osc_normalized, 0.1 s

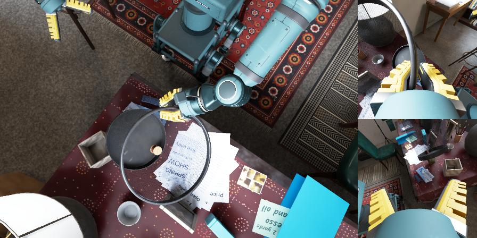R 585 -110 366, 14 82 -55, 98 -21 -6, 87. L 639 261 388, 55 -62 -56, -78 -63 -6, 4. Camera 744 382 1064, -15 -11 -98, -58 82 0

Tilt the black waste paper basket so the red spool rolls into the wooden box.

[0.000, 0.000, 0.000, 0.000, 0.000, 0.000, -1.00, 0.055, -0.117, 0.012, -0.104, -0.014, -0.012, 1.00]
